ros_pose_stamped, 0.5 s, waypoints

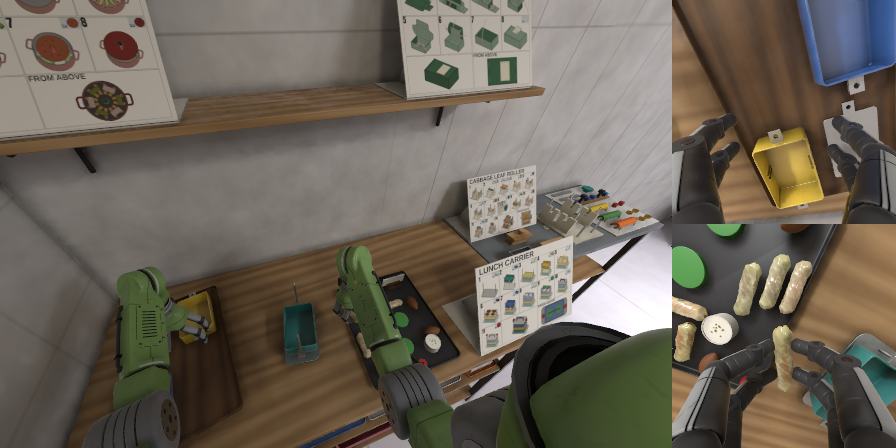R 512 -213 945, 1 0 -100, -44 90 -1, 15, tips 18 -16 146, 18 15 146, -18 16 146, -18 -16 146. L 591 286 951, -1 0 -100, 16 99 0, 106, tips 18 62 147, 18 -61 147, -18 -61 147, -18 61 147. Base. Camera 115 -28 1689, 72 -25 -65, -32 -95 0
right_pose: {position: {x: 0.5117, y: -0.2131, z: 0.9449}, orientation: {x: -0.224, y: 0.975, z: -0.001, w: 0.005}}
right_gripper: {position: 0.0154}
right_thumb: {thumb_x: 0.0184, thumb_y: -0.0161, thumb_z: 0.1460}
right_index: {index_x: 0.0184, index_y: 0.0153, index_z: 0.1462}
right_middle: {middle_x: -0.0184, middle_y: 0.0155, middle_z: 0.1459}
right_ring: {ring_x: -0.0184, ring_y: -0.0156, ring_z: 0.1459}
left_pose: {position: {x: 0.5914, y: 0.2863, z: 0.9505}, orientation: {x: -0.078, y: -0.997, z: -0.001, w: 0.004}}
left_gripper: {position: 0.1064}
left_thumb: {thumb_x: 0.0184, thumb_y: 0.0615, thumb_z: 0.1472}
left_index: {index_x: 0.0184, index_y: -0.0609, index_z: 0.1470}
left_middle: {middle_x: -0.0184, middle_y: -0.0607, middle_z: 0.1469}
left_ring: {ring_x: -0.0184, ring_y: 0.0612, ring_z: 0.1466}
base: {forward: 0.0000, left: 0.0000, turn_left: 0.000}

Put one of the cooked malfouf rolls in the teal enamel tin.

right_pose: {position: {x: 0.5325, y: -0.1106, z: 0.9509}, orientation: {x: -0.516, y: 0.857, z: -0.001, w: 0.001}}
right_gripper: {position: 0.0007}
right_thumb: {thumb_x: 0.0184, thumb_y: -0.0131, thumb_z: 0.1450}
right_index: {index_x: 0.0184, index_y: 0.0108, index_z: 0.1448}
right_middle: {middle_x: -0.0184, middle_y: 0.0105, middle_z: 0.1442}
right_ring: {ring_x: -0.0184, ring_y: -0.0104, ring_z: 0.1441}
left_pose: {position: {x: 0.5919, y: 0.2870, z: 0.9503}, orientation: {x: -0.078, y: -0.997, z: 0.000, w: 0.001}}
left_gripper: {position: 0.1062}
left_index: {index_x: 0.0184, index_y: -0.0606, index_z: 0.1469}
left_middle: {middle_x: -0.0184, middle_y: -0.0610, middle_z: 0.1469}
left_ring: {ring_x: -0.0184, ring_y: 0.0611, ring_z: 0.1466}
base: {forward: -0.0001, left: -0.0001, turn_left: 0.000}
